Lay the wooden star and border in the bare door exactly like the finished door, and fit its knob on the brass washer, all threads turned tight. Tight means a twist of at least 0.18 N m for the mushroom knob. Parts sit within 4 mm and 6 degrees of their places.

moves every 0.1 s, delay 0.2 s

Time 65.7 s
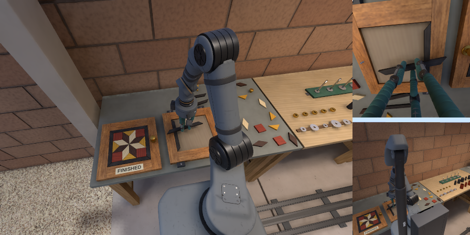C552 R511677368501600502433503426030e522552340 E490552

R523503468498505499500e523500483
R517505476499504500500e518504488
R509507485e507503496
R504508492499501500500e501505502
Re500504502
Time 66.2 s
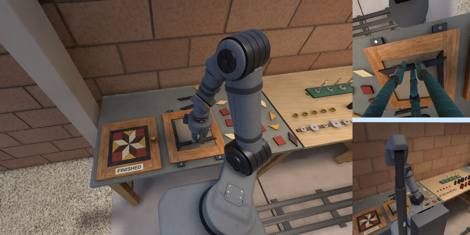C552 R525678348503600502425504434030e533550329 E490552

hold
hold
R500500500
hold
hold
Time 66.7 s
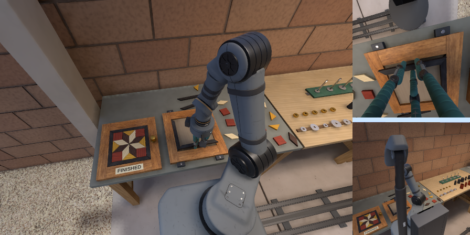C552 R526679346503600501424503435030e534551329 E490552

hold
R499503500500501500500
R498506499
R499507500
R500507499e500506502
R498504498e502505497
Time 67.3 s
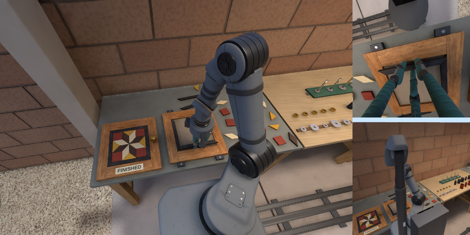C552 R526681346503600501424503435030e533552330 E490552

R496502496
R497502497500500502500
R499503499500500503500
R501503500499500503500e507503501
R501502500e505504500
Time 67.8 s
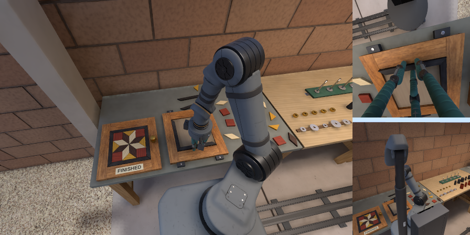C552 R524683345503600501424503435030e533554330 E490552

R500501500500500501500e503501499
Re501500500
hold
hold
R500501500500500500510
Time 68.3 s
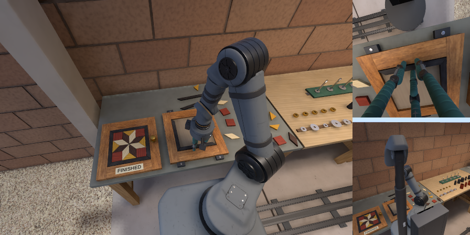C552 R525684345499600501424500435030e535554330 E490552

R500501500500500500508
hold
hold
R500500500500500500490
R500495500500500500490
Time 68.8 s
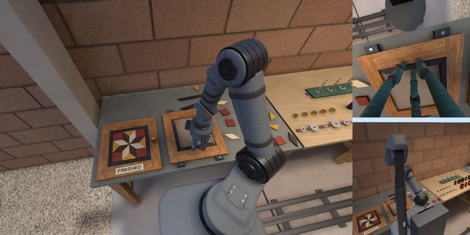C552 R525684345499600501424500435037e535555331 E490552

R500489502500500500496e509493489
R499486512501500501500e514496489
R499487525502499501500e513499496
R499492539502498501500
R498497550503497501500
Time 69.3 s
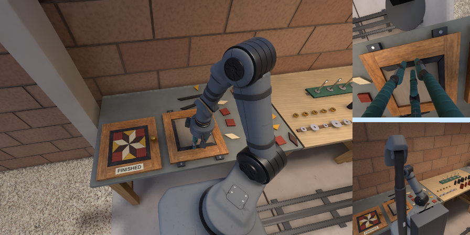C552 R525680347499600501424500435030e538553327 E490552

R497500557504497502500
R497500562505497502500
R498500564506497501500
R498501564506496501500
R498501564506496502500
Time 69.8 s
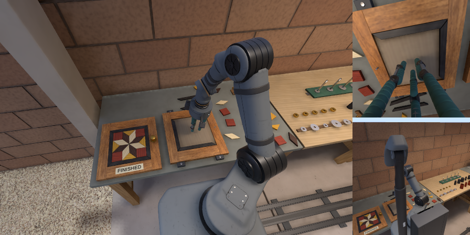C552 R524677370496600506427501432030e541557337 E490552

R498501565506497502500
R497501564507497501500
R497500564507497501500
R497500565507497501500
R498500564506497501500
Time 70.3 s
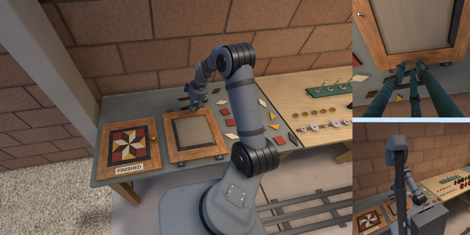C552 R523678408493599515432506427030e540568354 E490552

R497501558506497501500
R497501550506497501500
R498502539505498501500
R499504530504499500500
R499506519503499500500
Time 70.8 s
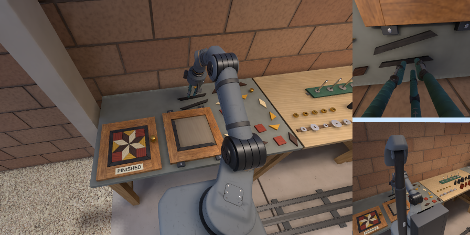C552 R522677439490597523436511424030e537585369 E490552

R498506510
R499503504
hold
hold
hold
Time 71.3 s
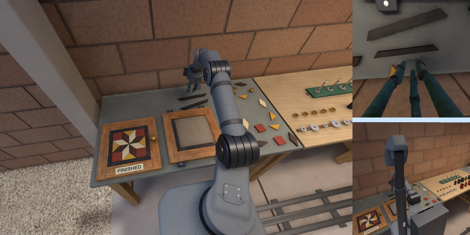C552 R521680448489596526437513423030e536594373 E490552

hold
R503506503
R505512506
R504515505500501500500
R501513502
R500509499
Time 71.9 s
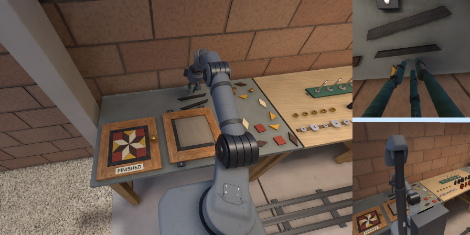C552 R523682450489596526437514424030e536596375 E490552

R500506498
R501503497
R502501495
R502500491
R502499487
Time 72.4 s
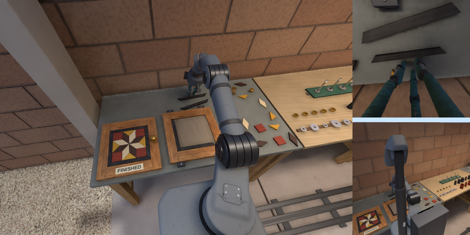C552 R523687449490596526436514424030e536598375 E490552

R502499486e507488491
R502500487
R502500490
R501500494500500500500
R500500497
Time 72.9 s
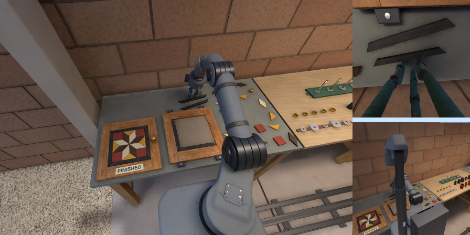C552 R524687443490596526436514424030e539593371 E490552

hold
hold
hold
R500496500500500500515
R500491500
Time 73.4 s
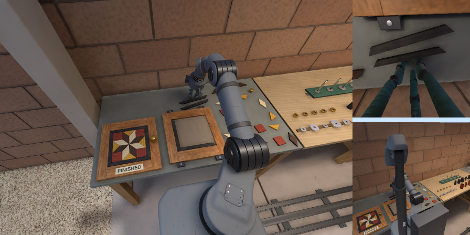C552 R524687442490596526436514424030e539591370 E490552

R500487497497500499500
R500487493493500497500
R498490488488500495500
R498494484486500495500
R499497484487501495500
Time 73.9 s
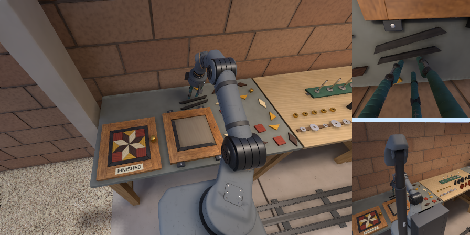C552 R524682440492598520437511423045e538589370 E490552

R501499487490501496500
R500501491493500497500
R500502495496500498500
hold
R500500499
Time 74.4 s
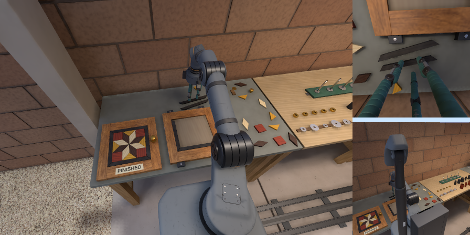C552 R524681433499600502437501423045e532595375 E490552

hold
hold
hold
R502507501499500500500
R503514501
R502515500
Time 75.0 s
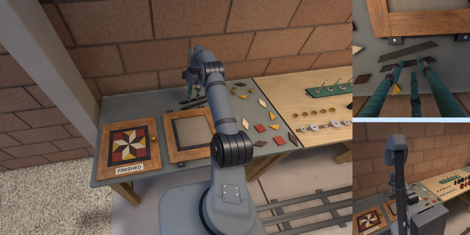C552 R524681433500600501436500423045e531596375 E490552

R500511500
R500507500
R500504500
hold
hold
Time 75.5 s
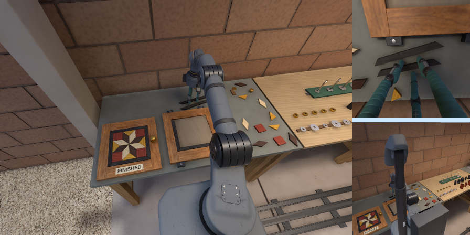C552 R525687433500600500436500423045e531600376 E490552

hold
R500500500500500500481
hold
hold
hold
hold
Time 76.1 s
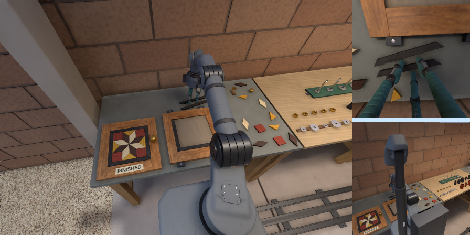C552 R525687433500600500436500423038e531600376 E490552

R500500500500500500493
hold
hold
R500494500
R500488500
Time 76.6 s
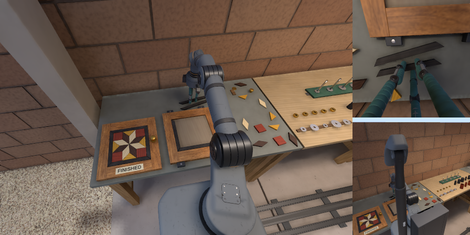C552 R525687433500600500436500423030e531600376 E490552

R501483497500504499500
R502481492500508499500
R504483485500514500500
R507487479500520501500
R509491474500524501500
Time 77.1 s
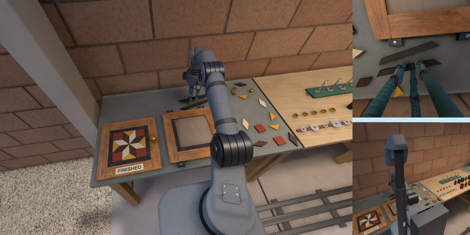C552 R525681431500600500432501427030e531594374 E490552

R510494471500527500500
R509497469500528500500
R509499468500527500500
R510500468499527501500e512480481
R510500469499528501500e512483481
